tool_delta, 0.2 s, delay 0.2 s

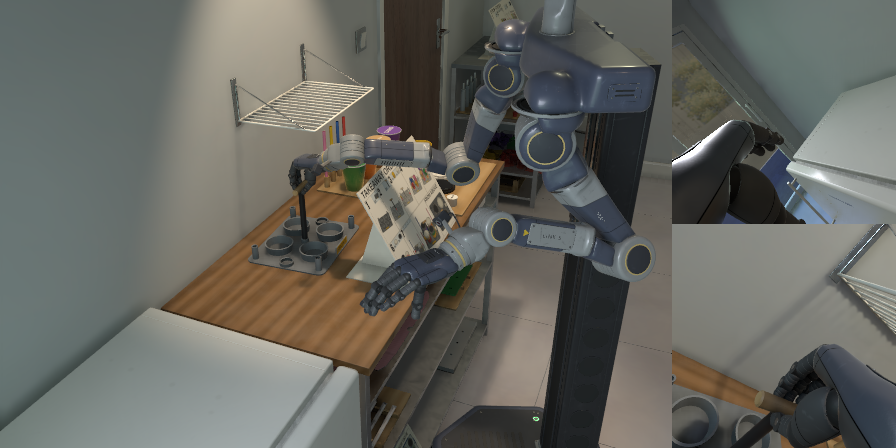R -146 818 1714, -30 93 23, -75 -38 55, 12, tips 12 32 124, 20 57 124, 4 61 126, -12 65 122, -27 56 109. L 68 722 987, -45 87 -21, 78 50 37, 96, tips 15 12 123, 21 -106 124, 4 -106 125, -13 -107 122, -28 -104 102. Base. Camera 1009, -2 48 88, 100 5 0

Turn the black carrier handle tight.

R499497506500502497507t500495500i500505500m500504500r500504500l500503500 L499500500 B500500500
